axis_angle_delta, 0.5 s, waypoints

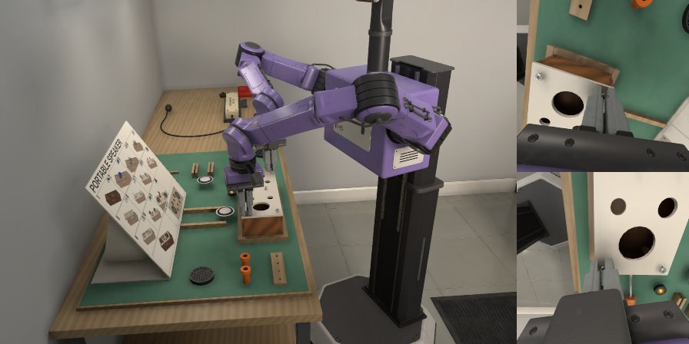R 361 -96 103, 0 0 -100, 99 -13 0, 8. L 526 114 104, 0 1 -100, 98 -18 0, 8. Base. Camera 872 1084 732, -33 -83 -45, -92 39 -4

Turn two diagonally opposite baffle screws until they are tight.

right position: 0.0 0.0 0.0; rotation: 0.00 0.00 -1.00 80.4; gripper: 0.6
left rotation: 0.00 0.00 -1.00 80.3; gripper: 0.5
base: 0.0 0.0 0.0
